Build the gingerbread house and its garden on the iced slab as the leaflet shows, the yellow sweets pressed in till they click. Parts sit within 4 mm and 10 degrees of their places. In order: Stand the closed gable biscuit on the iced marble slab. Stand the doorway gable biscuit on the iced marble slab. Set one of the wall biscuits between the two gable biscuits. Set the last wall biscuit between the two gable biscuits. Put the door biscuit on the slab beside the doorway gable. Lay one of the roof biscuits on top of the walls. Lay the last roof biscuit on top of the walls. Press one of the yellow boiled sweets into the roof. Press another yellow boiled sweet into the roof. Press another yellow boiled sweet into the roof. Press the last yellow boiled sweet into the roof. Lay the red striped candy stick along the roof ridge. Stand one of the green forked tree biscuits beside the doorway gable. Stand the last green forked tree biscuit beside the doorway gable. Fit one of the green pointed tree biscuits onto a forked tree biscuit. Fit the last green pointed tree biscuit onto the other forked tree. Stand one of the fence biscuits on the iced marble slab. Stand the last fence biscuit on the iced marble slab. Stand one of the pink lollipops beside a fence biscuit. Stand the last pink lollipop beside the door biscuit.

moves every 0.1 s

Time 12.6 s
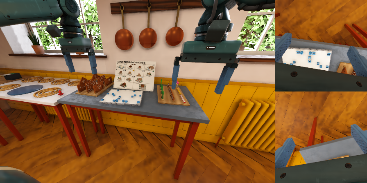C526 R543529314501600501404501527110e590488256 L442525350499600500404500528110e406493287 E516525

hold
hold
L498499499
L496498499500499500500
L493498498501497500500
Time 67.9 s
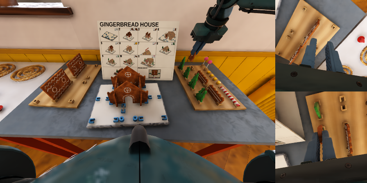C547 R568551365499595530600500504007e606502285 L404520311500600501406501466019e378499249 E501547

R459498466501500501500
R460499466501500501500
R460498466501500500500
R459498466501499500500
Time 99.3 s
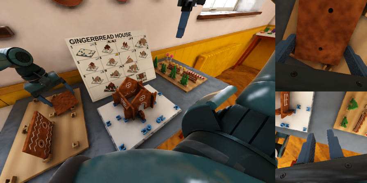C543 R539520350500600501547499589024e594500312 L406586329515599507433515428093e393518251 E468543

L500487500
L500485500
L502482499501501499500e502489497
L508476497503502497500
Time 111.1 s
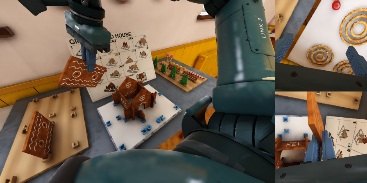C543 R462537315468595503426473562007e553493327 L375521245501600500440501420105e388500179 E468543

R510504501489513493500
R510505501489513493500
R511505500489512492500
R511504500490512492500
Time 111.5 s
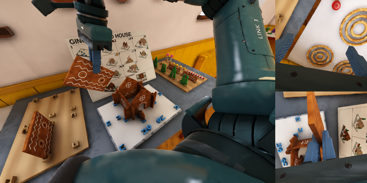C543 R466539316479597492438493578007e553494327 L375521245501600500440501420105e388500179 E468543

R510504500490513493500
R510504500489513493500
R511504500489513493500e502501501
R510503500490513493500e503501500
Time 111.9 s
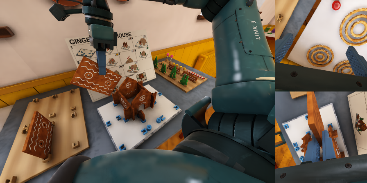C543 R471541316487597480455512589007e553495328 L375521245501600500440501420105e388500179 E468543

R510503500490513493500e503503501
R510504500489512493500e503504502
R510503501489512493500
R510503500490513493500
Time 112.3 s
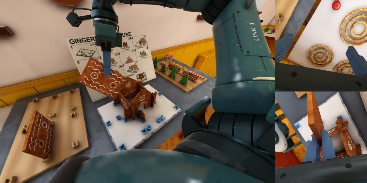C543 R475542316492594466475531592007e554496329 L375521245501600500440501420105e388500179 E468543

R510503500490513493500
R509503500489513493500
R509503500489513493500
R509503500490512493500
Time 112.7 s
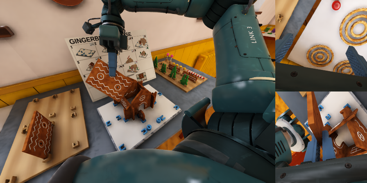C543 R479543316494588453498547588007e557499330 L375521245501600500440501420105e388500179 E468543

R509503500490512493500
R509504500489513493500
R509504500489513493500
R506502500493509495500
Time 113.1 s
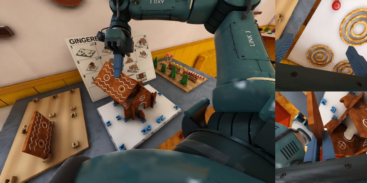C543 R483545316492580441520559578007e561502332 L375521245501600500440501420105e388500179 E468543

hold
hold
R500500500
R500500500500500500500
R503501500496504497500
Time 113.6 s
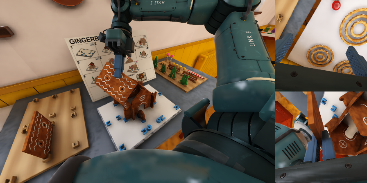C543 R483545316492580441521559577007e561503332 L375521245501600500440501420105e388500179 E468543

R506503500492509495500e506502500
R508505501490512494500
R509505500489513493500
R508506500489513492500
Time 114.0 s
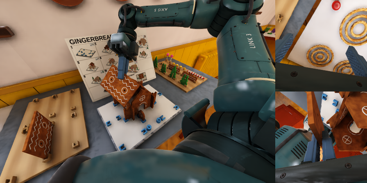C543 R487547316489572431539567563007e565505332 L375521245501600500440501420105e388500179 E468543

R508507501490513493500
R507509501491511494500
R506512501492509495500
R503509501495506497500
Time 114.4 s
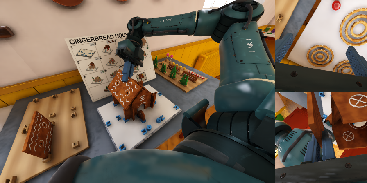C543 R490551316483563424555570546007e570510333 L375521245501600500440501420105e388500179 E468543

R501503500
hold
R500500500
hold
R500500499
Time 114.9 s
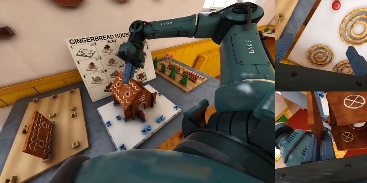C543 R490552316482562424557570543007e570510333 L375521245501600500440501420105e388500179 E468543

R499501498499500499500
R500502499
R502503501
R503504502
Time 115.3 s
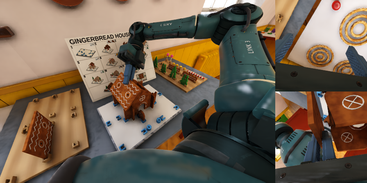C543 R490553316482562423558570543007e570511333 L375521245501600500440501420105e388500179 E468543

R503505502
R502504502
R502504501
R502504501
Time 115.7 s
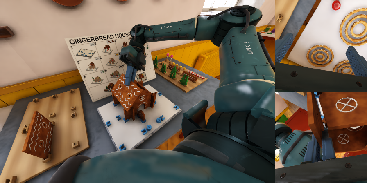C543 R491555317482562423558570543007e571512333 L375521245501600500440501420105e388500179 E468543

R502504501499500502500
R501504502498500503500
R501503502498500503500
R502503501498500503500
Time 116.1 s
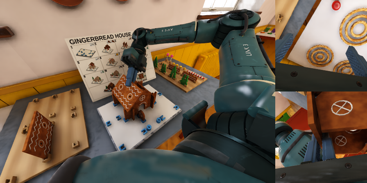C543 R492556318480559421555573541007e572514333 L375521245501600500440501420105e388500179 E468543

R502503501498500503500
R501503501498500503500
hold
hold
R500500500500500500500
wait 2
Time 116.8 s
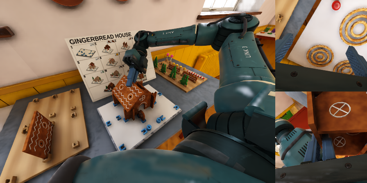C543 R492557318478556420552576539007e573516334 L375521245501600500440501420105e388500179 E468543

hold
R500500500500500500508
hold
hold
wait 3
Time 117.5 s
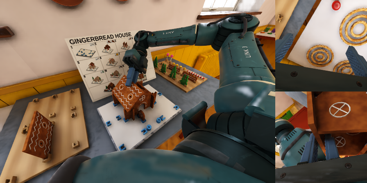C543 R492557318478556420552576539015e573516334 L375521245501600500440501420105e388500179 E468543

R503495508 L502505508503503502460
R506489517501500499500 L503511518505506503460e492510504
R506485522 L504517527508508505460e488515508
R507484522 L504521533510510506460e488517509
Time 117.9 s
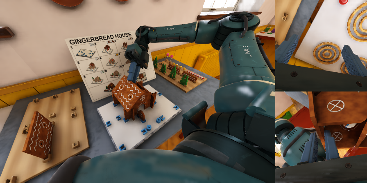C543 R494553324478557420552576539015e573515334 L376526252496600508434503425082e385504180 E468543

R511483516504496501500 L505522536511511507460e490515509
R515482510508492502500 L505522537511511507460
R518482508511489503500 L505521537511512507460
R520485508512488503500 L506521537511512507464
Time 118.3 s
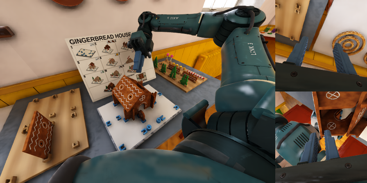C543 R500545330484564425545572552015e573512332 L378535268488596525422506438046e381508184 E468543

R520486508512488503500 L507522537512511507500
R520486508512487503500 L506522537512511507500
R520487508512487503500 L505522537511512507500
R519487508512488503500 L506523537511512507500e497502510
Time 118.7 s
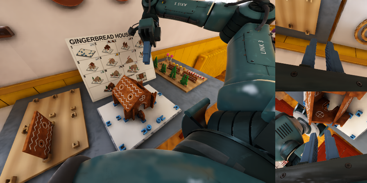C543 R509539334494577436530562572015e576509330 L380545284484589543412506454019e379511188 E468543

R519487509513488502500 L507523537511511507500
R519487509513488502500e506489491 L507523535511511507500
R519488509512487503500e508483486 L505522530510510506500
R519487508512487503500e508480484 L504518523508508504500
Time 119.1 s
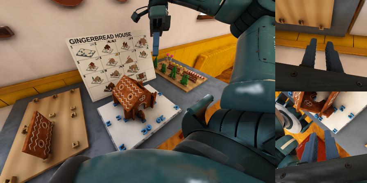C543 R518533338501588452512548587015e579504326 L383555299483579559405502469019e378512194 E468543

R519487508512488503500e509481483 L502510513504504502500
R519488509513488503500e510485483
R518487510513488503500e510489485
R518487510512488502500e511492486
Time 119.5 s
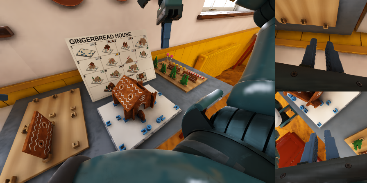C543 R526527342503595470493530595015e584497319 L384557303484577562404502473019e377513196 E468543

R518488509512488502500e512495487
R518488509512487503500e514499488
R518488510513488503500e514502489
R517489510512489503500e514505491
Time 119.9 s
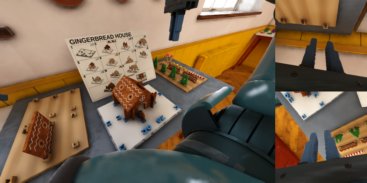C543 R534522347503599490474511596015e590497313 L384557303484577562404502473019e377513195 E468543

R515492508510490502500e513507494
R512496506508492501500e511507496
R506499503505495501500
R501500501
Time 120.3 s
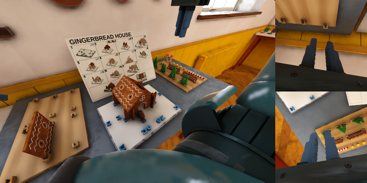C543 R539520349501600502463498593015e594500311 L383557303484577562404502473019e377513195 E468543

hold
hold
hold
B497497502
B491492507
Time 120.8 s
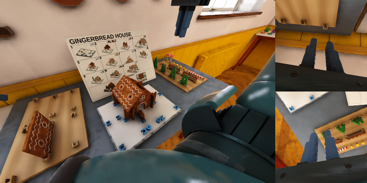C543 R539520349501600502462498593015e594500311 L384558303484577562404502473019e377513196 E468543

B485486512
B480480516
B475475519
B471471522
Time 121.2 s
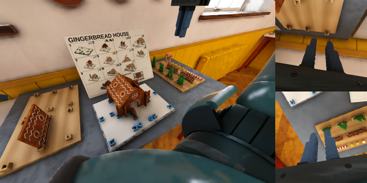C543 R539520349501600502462498593015e593500311 L384558303484577562404502473019e375513197 E468543

B468468525
B466466527
B465464528
B465464529
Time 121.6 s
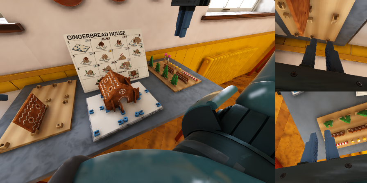C543 R539520349501600502462498593015e592500311 L384557303484577562404502473019e374513198 E468543

B466465528
B467467526
B469469524
B473473522
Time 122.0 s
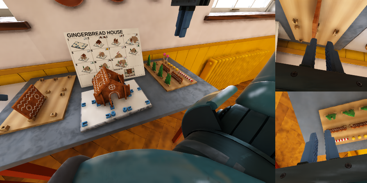C543 R539520349501600502462498593015e593500311 L383557303484577562404502473019e375513197 E468543

B477477519
B482483514
B488488509
B494494505
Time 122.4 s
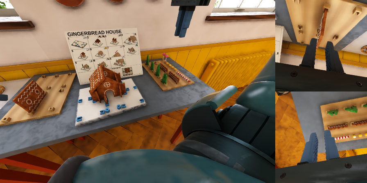C543 R539520349501600502462498593015e594500311 L383557303484577562404502473019e377513196 E468543

hold
hold
hold
hold
hold
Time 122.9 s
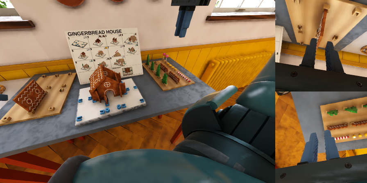C543 R539520349501600502462498593015e594500311 L383557303484577562404502473019e377513195 E468543

hold
L500511501
L500522502
L499526501500500501500
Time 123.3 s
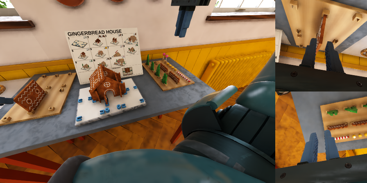C543 R539520349501600502462498593015e594500311 L383564303484577562404501473019e377514196 E468543

L499522501
L500513501
hold
hold
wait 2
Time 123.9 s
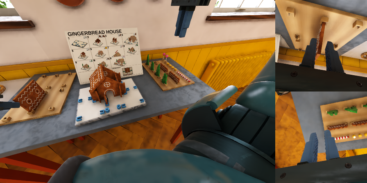C543 R539520349501600502462498593015e594500311 L383568304483577562404501473019e376516197 E468543

hold
L499499500
hold
L499500500
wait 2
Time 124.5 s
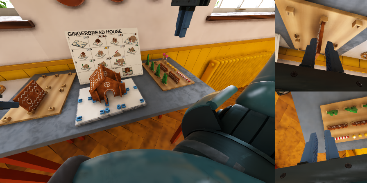C543 R539520349501600502462498593015e594500311 L383568304483577562404501473019e376516197 E468543

L499508505
L497515511501501500500
L497518513
L497515512500500500500
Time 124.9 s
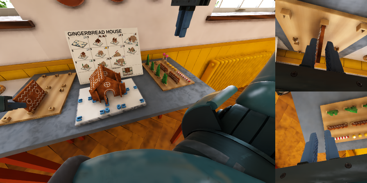C543 R539520349501600502462498593015e594500311 L382574308484576563404501473019e375518201 E468543

L499508507
L500502503
L500500500
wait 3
L500500500500500500489
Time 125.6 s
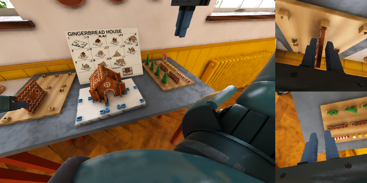C543 R539520349501600502462498593015e594500311 L382576309483576562404501473019e375518203 E468543

hold
hold
hold
L500495500
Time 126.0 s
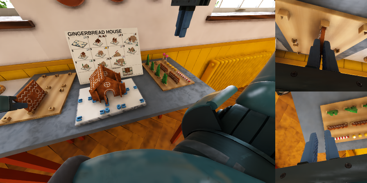C543 R539520349501600502462498593015e594500311 L382576309483576562404501473007e375518203 E468543

L500487500
L501479501
L504475501500500499500
L515474504501500497500
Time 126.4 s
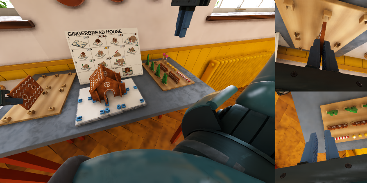C543 R539520349501600502462498593015e594500311 L382568309484577562404501473007e376516203 E468543

L530474508503499494500
L542477510503498491500e506485512
L547480512504498489500e507484516
L549483513504499489500e507486518
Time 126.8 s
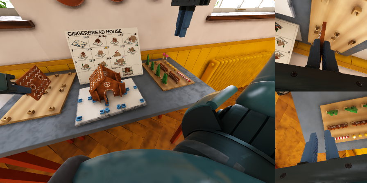C543 R539520349501600502462498593015e594500311 L399557314492575566405515471007e378510207 E468543

L550484513504499489500e508487520
L550484513504499489500e509488521
L550483513504499488500e510488521
L549483513504499488500e511488522
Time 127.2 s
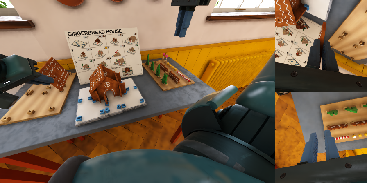C543 R539520349501600502462498593015e594500311 L421550320503572570410533471007e382504217 E468543

L549483513504499489500e512488523
L549484512504498489500e514488524
L549484512504498489500e516489524
L549483513504499489500e517490524
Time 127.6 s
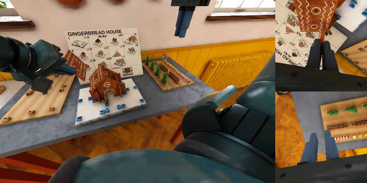C543 R539520349501600502462498593015e594500311 L443543326513566574418549471007e389499228 E468543

L550484513504499488500e519490525
L550489513504499488500e520492526
L550496513504499489500
L545511511504499490500
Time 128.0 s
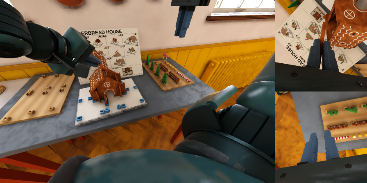C543 R539520349501600502462498593015e594500311 L462538331522559577427562472007e398495240 E468543

L536528509503499491500
L524537506502499494500
L512538503e501524521
L504529501501500499500e499518512
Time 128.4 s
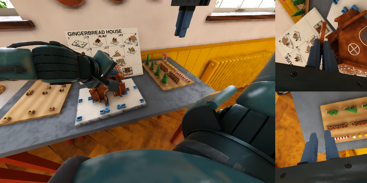C543 R539520349501600502462498593015e594500311 L477552335526554580435571473007e401504252 E468543

L501514500
L500503499
hold
hold
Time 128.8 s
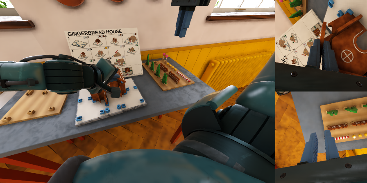C543 R539520349501600502462498593015e594500311 L477556335527554580435571474007e401507253 E468543

L499500500
L497502499
L496504498500501499500
L496505499
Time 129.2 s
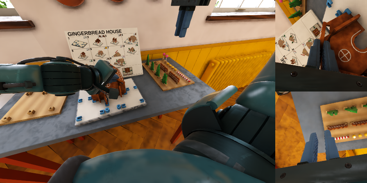C543 R539520349501600502462498593015e594500311 L476557334528553580436572474007e399508253 E468543

L497505499
L498504499
L498504499
L498504500501500499500
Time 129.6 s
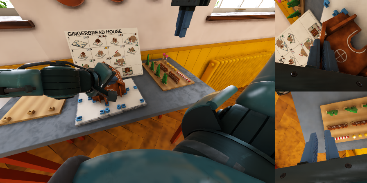C543 R539520349501600502462498593015e594500311 L475559334528553580436572474007e398509253 E468543

L499503500502500497500
L499502499502500496500
L498502499501500496500
L498502500501500496500
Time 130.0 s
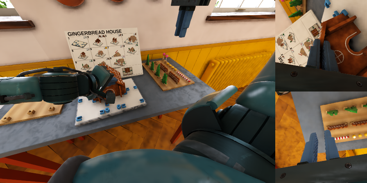C543 R539520349501600502462498593015e594500311 L474560334531550581440576476007e395514252 E468543

L499502500501500497500
hold
hold
L499501500500500500508
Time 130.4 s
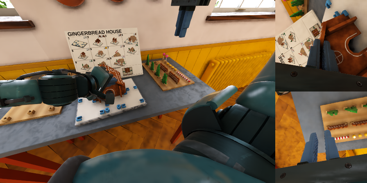C543 R539520349501600502462498593015e594500311 L474560334532548582441578477007e394516252 E468543

hold
hold
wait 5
L501500500
hold
